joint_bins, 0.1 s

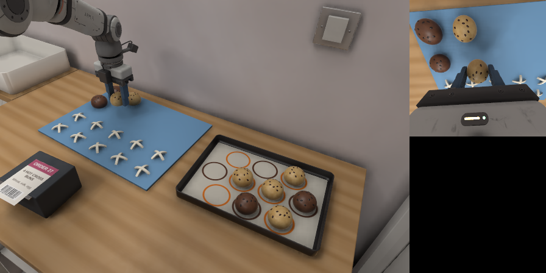R joints -21 61 58 0 61 21, 723 253 74, 0 -1 -100, 0 -100 1, 49. Torso joints 557. Base. Camera 182 -363 558, 68 37 -63, 50 -86 4

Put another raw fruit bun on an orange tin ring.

134 120 143 128 120 122 109 128 128 128 128
